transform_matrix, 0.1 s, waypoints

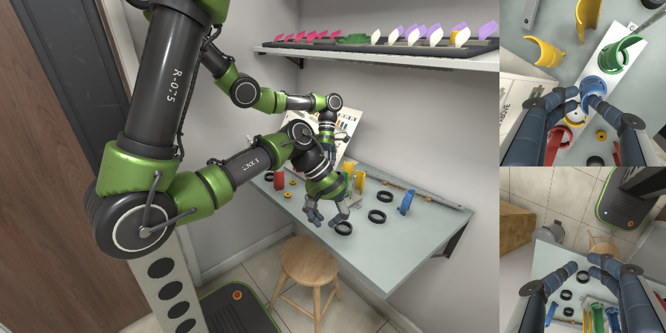R 273 -271 1035, 10 -3 -99, -44 89 -7, 14, tips 0 -16 145, 12 15 147, -12 15 147. L 583 -9 962, 13 -10 -99, -89 -45 -7, 13, tips 0 15 146, 12 -14 147, -12 -14 147. Base. Camera -102 -568 1484, 42 74 -52, 84 -53 -8
right matrix: -0.891 -0.443 0.100 0.273 -0.448 0.894 -0.027 -0.271 -0.078 -0.069 -0.995 1.035; gripper: 0.014; thumb: 0.000 -0.016 0.145; index: 0.012 0.015 0.147; middle: -0.012 0.015 0.147
left matrix: 0.438 -0.889 0.134 0.583 -0.886 -0.452 -0.102 -0.009 0.151 -0.074 -0.986 0.962; gripper: 0.013; thumb: 0.000 0.015 0.146; index: 0.012 -0.014 0.147; middle: -0.012 -0.014 0.147
base: 0.000 0.000 0.000

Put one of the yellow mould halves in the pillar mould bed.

right matrix: -0.981 -0.098 0.166 0.331 -0.085 0.993 0.087 -0.255 -0.173 0.072 -0.982 1.032
left matrix: 0.337 -0.918 0.210 0.572 -0.925 -0.364 -0.108 0.002 0.175 -0.158 -0.972 0.997; gripper: 0.012; thumb: 0.000 0.014 0.145; index: 0.012 -0.015 0.147; middle: -0.012 -0.014 0.146
